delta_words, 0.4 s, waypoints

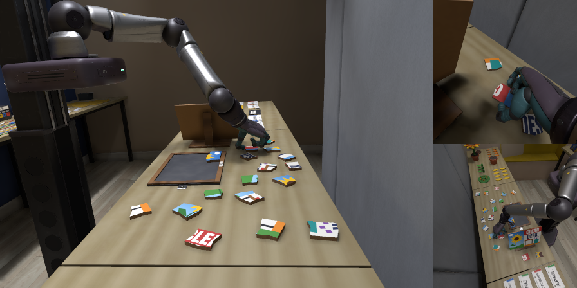R 105 314 1011, -5 95 30, 98 0 18, 31, tips 15 15 109, 16 78 108, 6 44 74, -10 40 66, -22 39 60. Base. Camera 319, -2 27 96, 100 7 0

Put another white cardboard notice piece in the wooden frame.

R down 4 tipaway 0 close 9t501507497i501494499m500500499r500500500l500500500 B500500501
